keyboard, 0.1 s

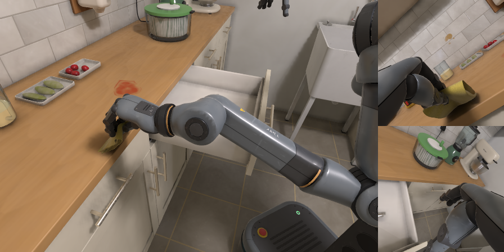R 308 177 875, 0 100 0, -44 0 90, 96, tips 17 -13 122, 29 106 124, 6 107 125, -18 107 121. L -150 341 402, -58 78 21, 74 62 -25, 0, tips 16 -37 125, 24 -51 125, 6 -51 126, -13 -48 121. Camera 570, 2 64 77, 100 -3 0

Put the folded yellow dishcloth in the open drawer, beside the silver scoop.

L> d4 r6 w7 k1 l4
